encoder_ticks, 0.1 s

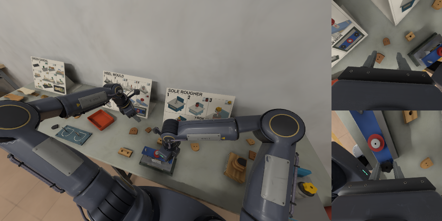R joints -11 58 57 107 121 -73 27, 304 88 119, 0 0 -100, 94 -34 0, 34. L joints 71 26 67 101 148 -57 -43, 456 336 178, 24 -25 -94, -72 -70 0, 58. Torso joints 514. Base. Camera 50 27 710, 67 21 -71, 30 -95 0
1920,2706,2696,3264,3423,1216,2361,34,2859,2340,2808,3195,3733,1403,1560,58,514,0,0,2048

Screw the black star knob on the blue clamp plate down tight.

1887,2670,2639,3262,3465,1257,2645,0,2859,2340,2808,3195,3733,1403,1560,58,514,0,0,2048
